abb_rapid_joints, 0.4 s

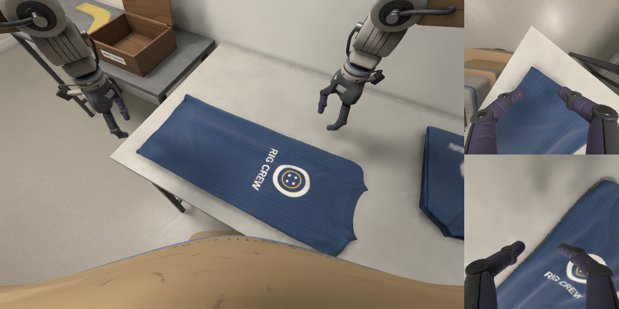R joints 109 25 -122 82 -68 19 -44, 457 -272 122, 0 0 -100, -98 -18 0, 45, tips 0 -31 146, 0 31 147. L joints 108 34 -117 90 -72 14 -25, 432 302 121, 0 0 -100, 98 18 0, 45, tips 0 31 146, 0 -31 147. Torso joints 505. Base. Head 0 60. Camera 88 -1 557, 49 0 -87, 0 -100 0
T_ROB_R: MoveAbsJ [109.0,25.3,-122.2,82.5,-67.7,18.9,-44.1], vmax, fine, tool0;
T_ROB_R: g_MoveTo 45.4;
T_ROB_R: Set_thumb [0.0,-31.4,146.4];
T_ROB_R: Set_index [0.0,30.6,146.9];
T_ROB_L: MoveAbsJ [107.8,34.3,-117.1,90.2,-72.4,13.5,-25.0], vmax, fine, tool0;
T_ROB_L: g_MoveTo 44.8;
T_ROB_L: Set_thumb [0.0,30.8,145.9];
T_ROB_L: Set_index [0.0,-30.5,146.7];
Set_torso [504.7];
Set_base [0.0,0.0,0.0];
Set_head [0.0,60.2];

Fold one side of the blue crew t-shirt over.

T_ROB_R: MoveAbsJ [109.1,25.5,-122.1,82.8,-67.7,18.7,-44.0], vmax, fine, tool0;
T_ROB_R: g_MoveTo 45.2;
T_ROB_R: Set_thumb [0.0,-31.5,146.4];
T_ROB_R: Set_index [0.0,30.7,146.8];
T_ROB_L: MoveAbsJ [107.8,34.3,-117.1,90.3,-72.5,13.5,-24.9], vmax, fine, tool0;
T_ROB_L: Set_thumb [0.0,30.7,145.9];
T_ROB_L: Set_index [0.0,-30.0,146.6];
Set_base [-0.5,-3.8,0.9];
